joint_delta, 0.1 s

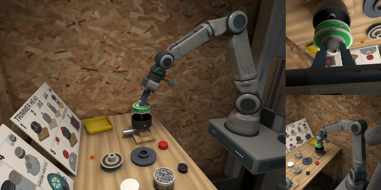R joints 40 15 36 110 -18 33 16, 584 -85 1032, 43 -7 -90, 16 99 0, 29. Torso joints 477. Base. Camera 743 654 1341, -20 -92 -34, -98 21 0

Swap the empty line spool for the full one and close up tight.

R498503497503496494503490 B500500500
